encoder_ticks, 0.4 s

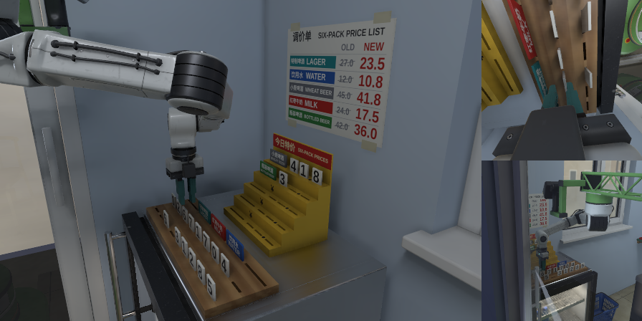R joints 31 83 -113 104 -103 70 -17, 704 147 91, 0 0 -100, -100 -6 0, 21. Torso joints 578. Base. Camera 490 -752 492, 37 88 -30, 92 -40 -1
2396,2990,762,3229,871,2842,1860,21,578,0,0,2048

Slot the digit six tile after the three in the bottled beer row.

2391,2978,752,3231,858,2836,1872,21,578,0,0,2048
